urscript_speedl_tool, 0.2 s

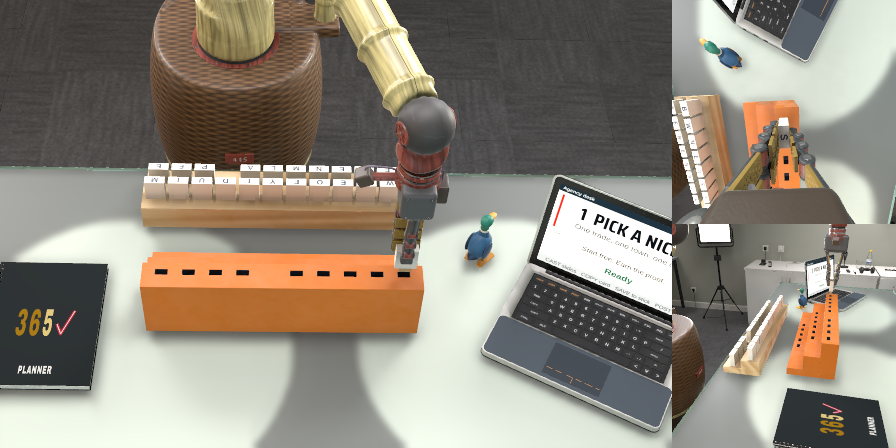R 174 1393 1110, -1 100 0, 2 0 -100, 15. Camera 1590, 3 77 64, 100 -4 0

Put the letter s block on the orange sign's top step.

speedl(in_tool([0.001, 0.003, 0.046, -0.02, 0.04, 0.00]), a=5)
rq_move(240)
